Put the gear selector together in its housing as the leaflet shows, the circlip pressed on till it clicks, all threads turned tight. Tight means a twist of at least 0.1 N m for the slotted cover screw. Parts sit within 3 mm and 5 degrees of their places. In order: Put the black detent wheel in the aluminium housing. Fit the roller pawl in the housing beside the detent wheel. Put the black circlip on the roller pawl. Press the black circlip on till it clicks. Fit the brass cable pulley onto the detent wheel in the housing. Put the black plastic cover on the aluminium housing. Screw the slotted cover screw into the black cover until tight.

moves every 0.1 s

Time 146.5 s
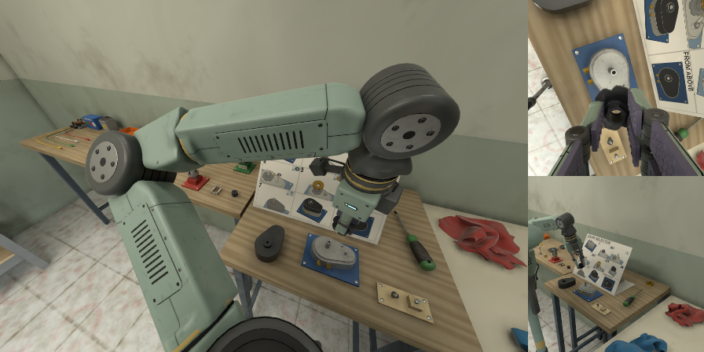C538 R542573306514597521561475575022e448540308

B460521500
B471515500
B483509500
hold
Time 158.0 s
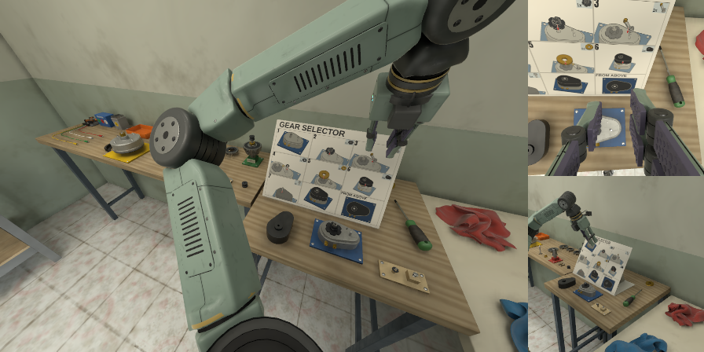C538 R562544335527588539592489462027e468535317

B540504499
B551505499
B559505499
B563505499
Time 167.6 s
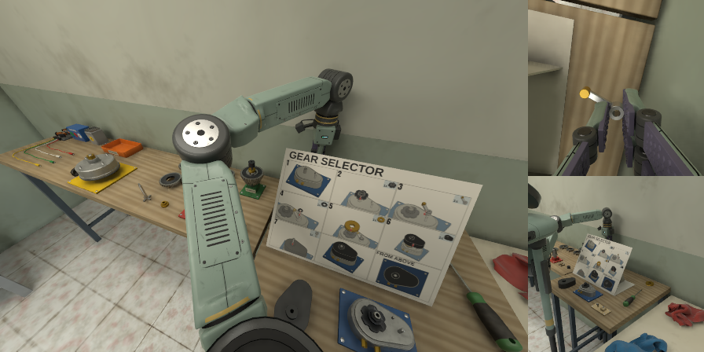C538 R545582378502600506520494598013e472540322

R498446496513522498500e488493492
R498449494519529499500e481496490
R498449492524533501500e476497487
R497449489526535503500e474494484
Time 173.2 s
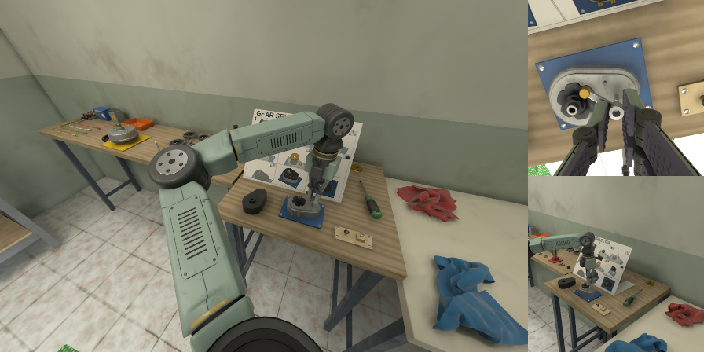C538 R541601353500600500582500443013e457555321

R500507501
R500504500
hold
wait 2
R500500500
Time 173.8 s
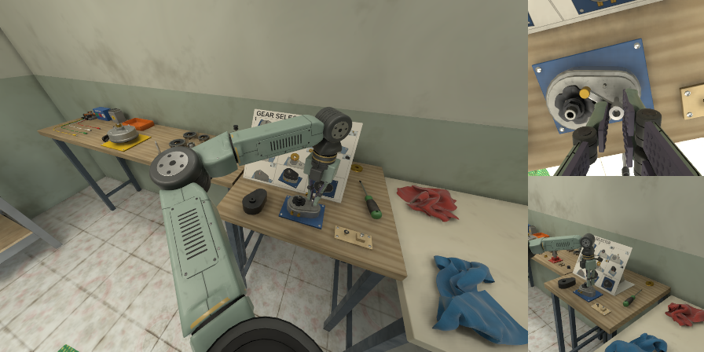C538 R541602353500600500582500443013e457556322

R501501501500498500500
R501502501500497500500
R501504501
R500505500
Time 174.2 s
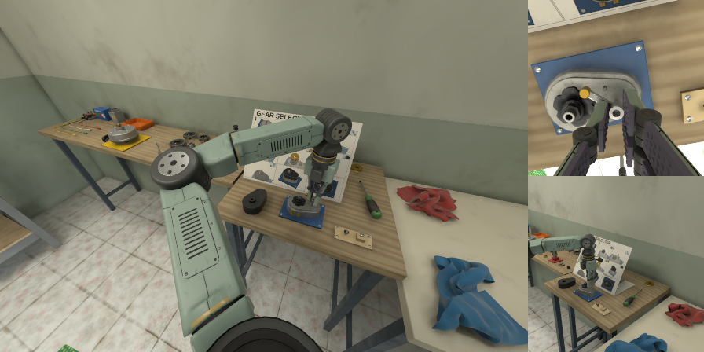C538 R541603353500600500584500446013e457556322

R500505500
R500505500
R500505500
R500505500
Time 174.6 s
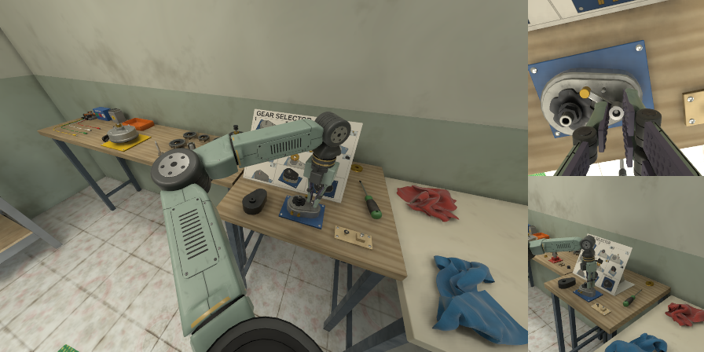C538 R541606353500600500584500446013e457557322

R500505500
R500505500
R500505500
R500504500
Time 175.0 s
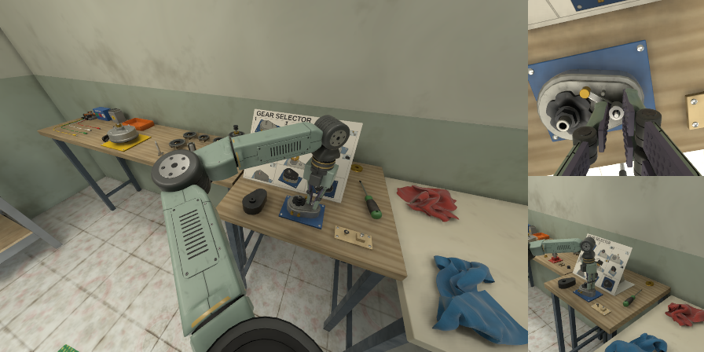C538 R541608353500600500584500446013e457558322

hold
hold
R500501500500500500510
hold
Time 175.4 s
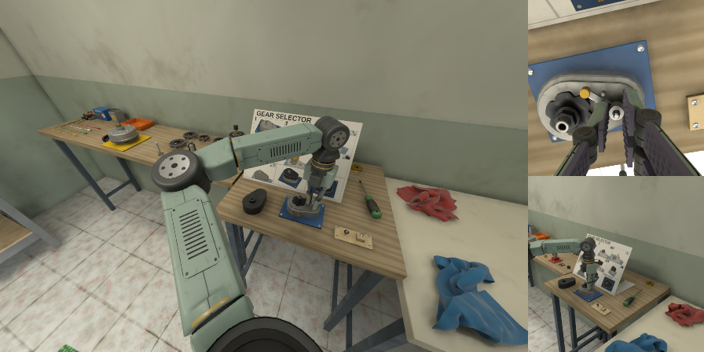C538 R541608353500600500584500446013e457558322

hold
hold
R500499500
R500495500
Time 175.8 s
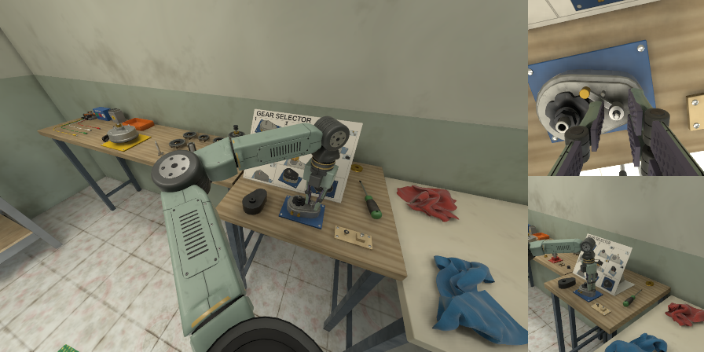C538 R541608353500600500584500446023e457558322

R500490500
R502483499502503500500
R504479497504506499500
R509481493509514497500
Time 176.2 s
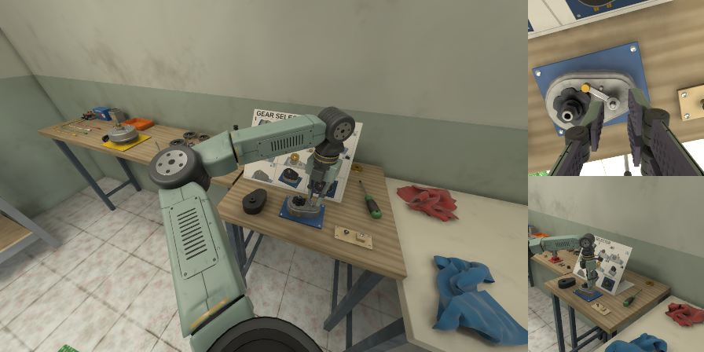C538 R542601353501600504581501441023e457555321

R513488489515521495500
R518495486521528495500
R521500483523533496500
R524502480520536500500
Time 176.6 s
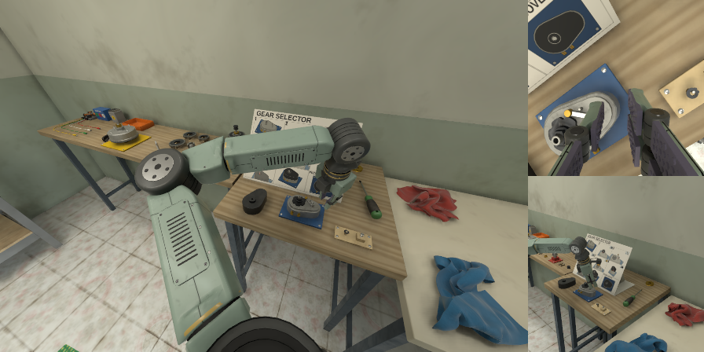C538 R550599346515594530549520415023e453556319

R523502479512536505500
R523503479500535511500e522500513
R521503479490533516500e535500519
R520505480485533517500
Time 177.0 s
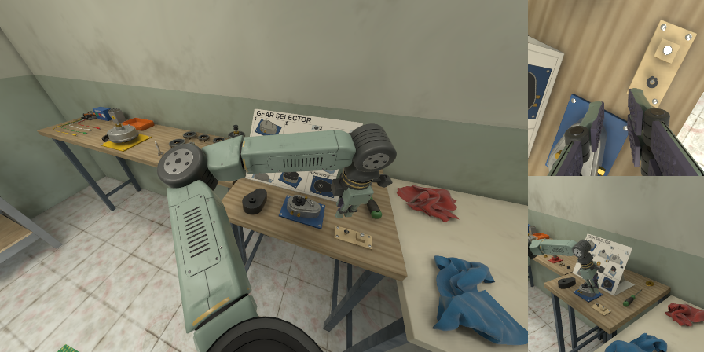C538 R559600337512597520498521402023e461555323

R518507481484531516500
R514511485486524512500
R509515490490516508500
R504516495495509504500
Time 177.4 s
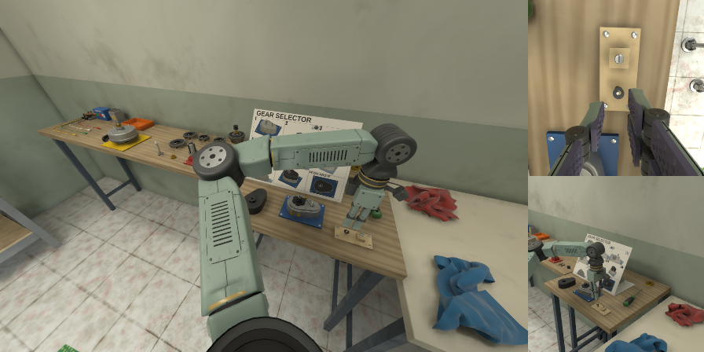C538 R565605332500600500466500406023e475558330

R501513498
R500507499
hold
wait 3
R500500501
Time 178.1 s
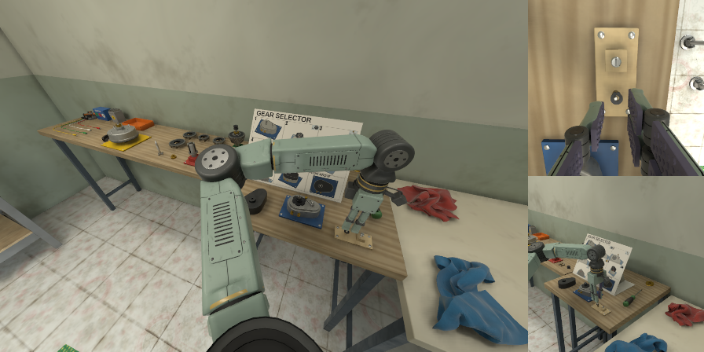C538 R565607331500600500465500406023e475559330

hold
hold
hold
R500503500
R500507500
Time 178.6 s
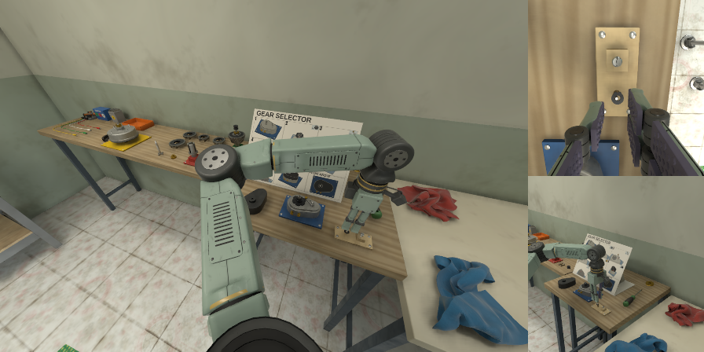C538 R565608332500600500465500406023e475560330

R500511500
R500514500499501500500
R500515499
R500513500
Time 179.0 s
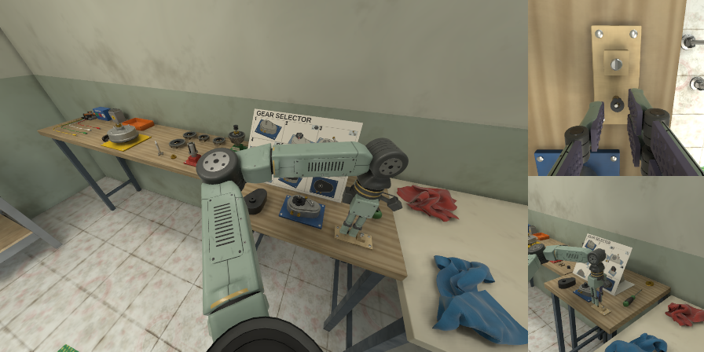C538 R565613332499600499464499407023e475562331

R500508500
R500506500
hold
R500501500
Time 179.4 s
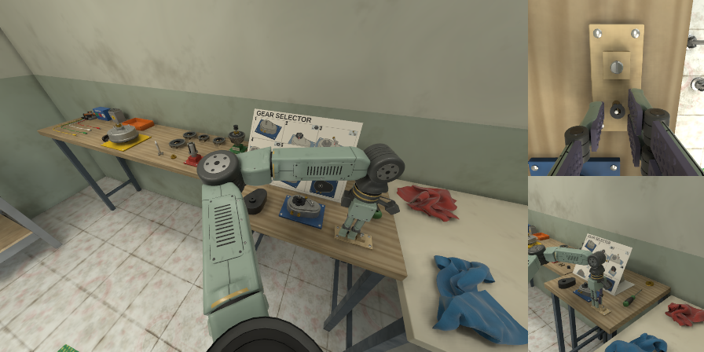C538 R565616332500600500464499407023e475564331

R500500500500500499488
hold
hold
hold
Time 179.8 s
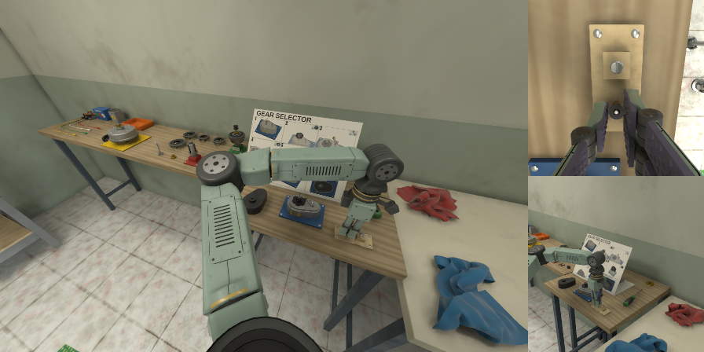C538 R565616332500600500464500407014e474564331

hold
hold
R500500500500500500496
R500500500500500500505
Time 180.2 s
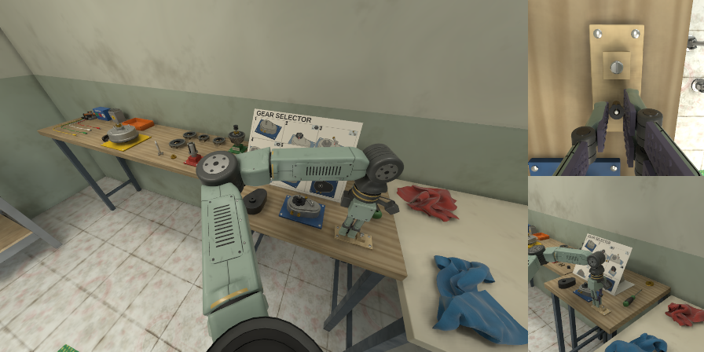C538 R565616332500600500464500407014e474564331

hold
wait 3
R500498500
R500494500
R499489500
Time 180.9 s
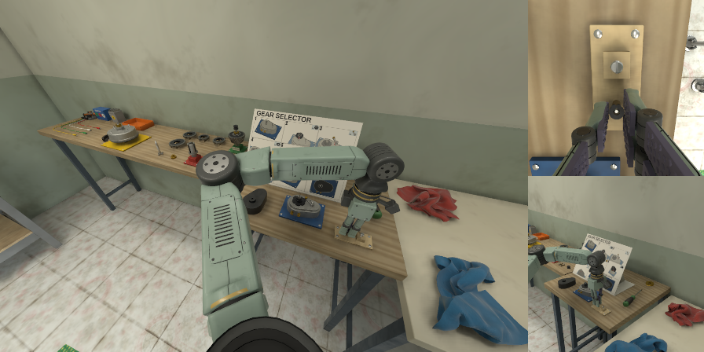C538 R565615332500600500464500407014e474563331

R497486502
R491484509
R483482516
R473484525500499501500
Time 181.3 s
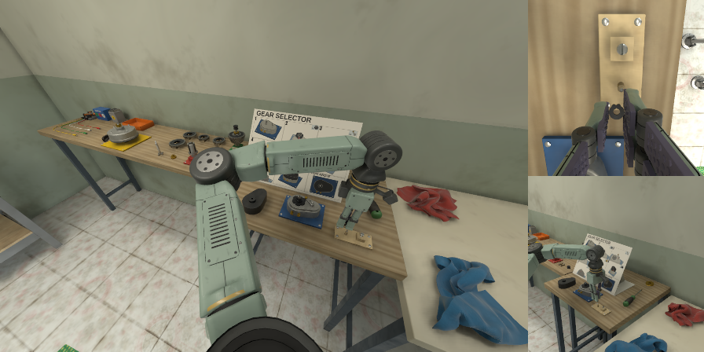C538 R561608335501600500464500407014e471561329

R466485532e474490488
R462487536e471484484
R463489534
R472494526
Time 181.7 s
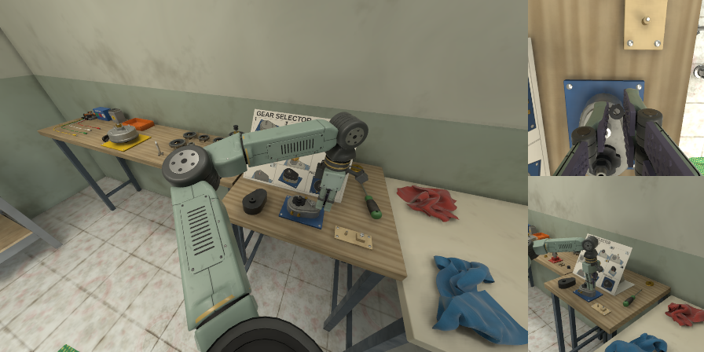C538 R548604347500600499465499406014e461557324

R484500516501499500500
R493504507
R498505502
R500505500
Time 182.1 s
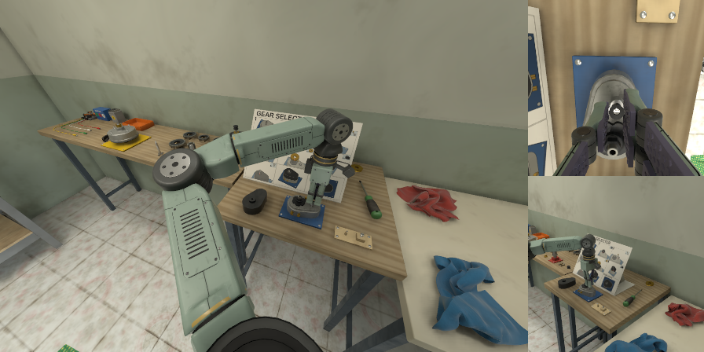C538 R541604353500600500466500406014e458558322

hold
R500502500
hold
hold
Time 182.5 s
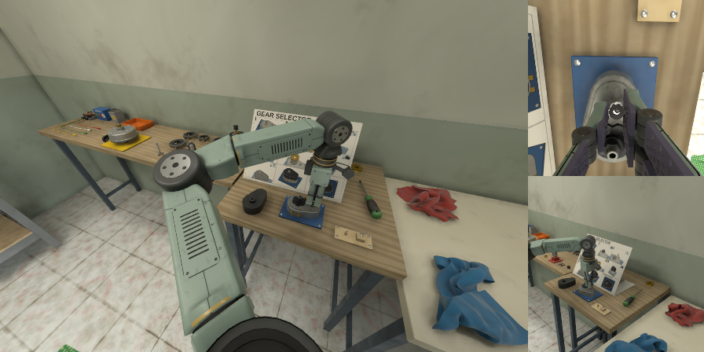C538 R541605353500600500466500406014e458558322

hold
R500500500500503500500
R499501500500507500500
R498502500500507500500
R499503500500504500500
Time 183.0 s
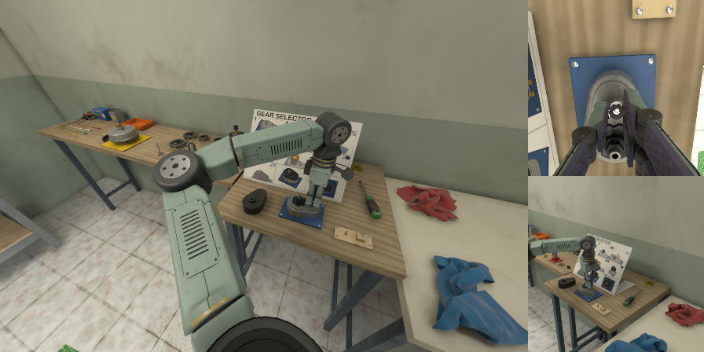C538 R541605353500600500460500408014e457559322

R500503500
R500503500
R500503500
R500504500
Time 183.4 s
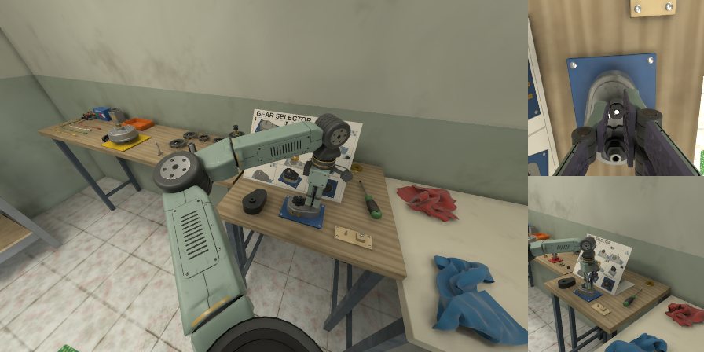C538 R541606353500600500458500409014e457560323

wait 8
R500500500500500500510
R500500500500500500507
hold
hold
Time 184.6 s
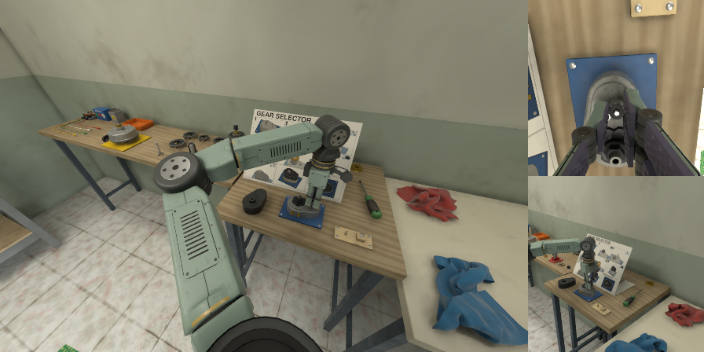C538 R541607353500600500458500409014e457560323

hold
hold
R500499500
R500496500
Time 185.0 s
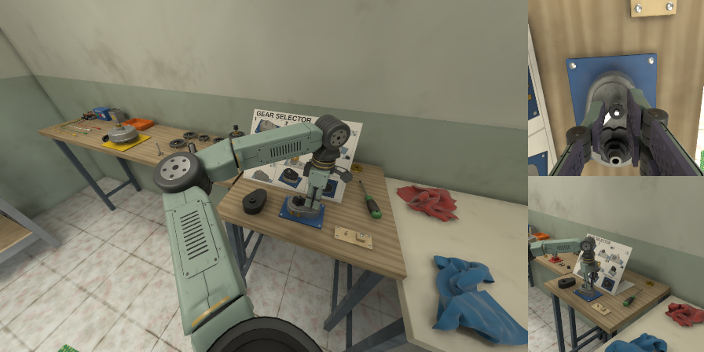C538 R541607353500600500458500409021e457560322

R500495500
R500496500
hold
hold
R500500500500500500488
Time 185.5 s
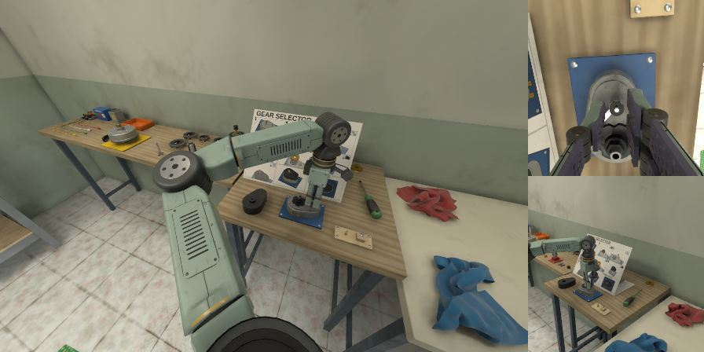C538 R541605353500600500458500409021e457559322

hold
hold
hold
hold
